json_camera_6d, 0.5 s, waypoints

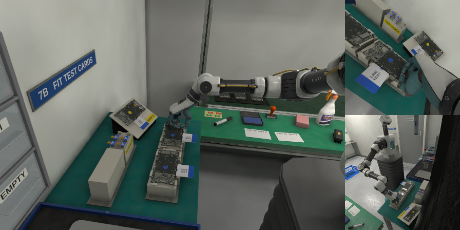R 24 57 977, -2 91 42, -100 0 -4, 1, tips 17 34 106, 18 57 108, 7 43 69, -10 41 61, -21 40 55. Base. Camera 594, 4 -86 -51
{"arm": {"position": [0.024, 0.057, 0.977], "rotation": [0.037, 0.419, -0.907, -0.999, -0.003, -0.043], "gripper": 0.001, "thumb": [0.017, 0.034, 0.106], "index": [0.018, 0.057, 0.108], "middle": [0.007, 0.043, 0.069], "ring": [-0.010, 0.041, 0.061], "little": [-0.021, 0.040, 0.055]}, "base": [0.000, 0.000, 0.000]}

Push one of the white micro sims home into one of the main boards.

{"arm": {"position": [0.022, 0.056, 0.978], "rotation": [-0.159, 0.428, -0.890, -0.985, -0.126, 0.115], "gripper": 0.000, "thumb": [0.018, 0.036, 0.105], "index": [0.019, 0.054, 0.108], "middle": [0.007, 0.043, 0.069], "ring": [-0.009, 0.040, 0.062], "little": [-0.021, 0.040, 0.055]}, "base": [0.000, 0.000, 0.000]}
